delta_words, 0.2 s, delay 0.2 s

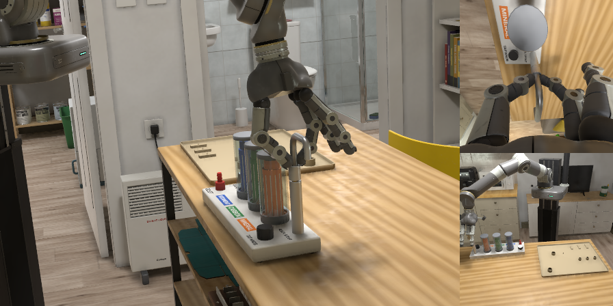R 87 355 1330, 14 99 -10, 96 -11 26, 4, tips 0 -14 174, 30 95 177, 0 14 177, -30 97 176. Base. Camera 534, -2 25 97, 100 7 0

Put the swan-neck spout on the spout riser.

R down 7 tipaway 0 close 4t500525487i500500500m500460476r500500500 B500500500
